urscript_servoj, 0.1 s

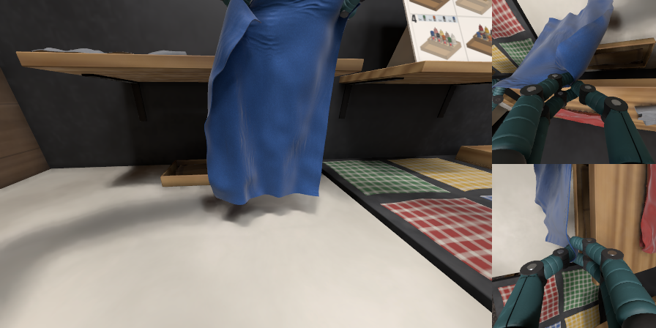R joints 147 78 -118 108 123 -57 44, 484 -177 373, 38 31 -87, 92 0 40, 0, tips 0 -4 145, 12 2 148, -12 2 146. L joints 104 41 -50 97 84 -93 -27, 486 -21 372, 39 -30 -87, 31 93 -18, 0, tips 0 5 146, 12 -7 148, -12 0 147. Torso joints 478. Base. Head -5 22. Camera 201 -8 249, 92 -8 -38, -9 -100 0
servoj([2.5644, 1.3614, -2.0610, 1.8770, 2.1465, -0.9876, 0.7611]) # right
rq_move(255) # right
set_thumb([0.000, -0.004, 0.145]) # right
set_index([0.012, 0.002, 0.148]) # right
set_middle([-0.012, 0.002, 0.146]) # right
servoj([1.8195, 0.7149, -0.8647, 1.6977, 1.4716, -1.6262, -0.4687]) # left
rq_move(255) # left
set_thumb([0.000, 0.005, 0.146]) # left
set_index([0.012, -0.007, 0.148]) # left
set_middle([-0.012, 0.000, 0.147]) # left
set_torso([0.478])
set_base([0.000, 0.000, 0.0000])
set_head([-0.0877, 0.3856])

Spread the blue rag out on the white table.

servoj([2.5519, 1.3500, -2.0656, 1.8766, 2.1045, -0.9536, 0.7696]) # right
set_thumb([0.000, 0.020, 0.130]) # right
set_index([0.012, -0.019, 0.136]) # right
set_middle([-0.012, -0.017, 0.136]) # right
servoj([1.8175, 0.7116, -0.8889, 1.6958, 1.4290, -1.6104, -0.5566]) # left
set_thumb([0.000, -0.008, 0.139]) # left
set_index([0.012, 0.007, 0.142]) # left
set_middle([-0.012, 0.009, 0.142]) # left
set_base([0.000, 0.000, -0.0001])
